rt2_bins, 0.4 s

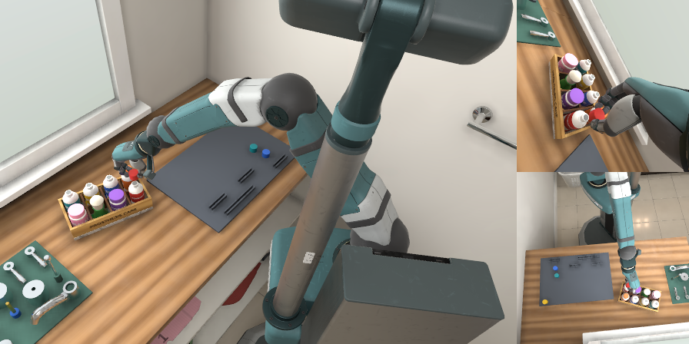R 309 590 147, 16 -4 -99, 19 98 -1, 19, tips 15 29 124, 25 63 125, 7 64 125. Base. Camera -402 282 1013, 67 -3 -75, 8 -99 11

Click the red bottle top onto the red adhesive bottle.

0 127 129 127 130 128 128 243 128 128 128 128 128 128 128 128 128 128 128 128
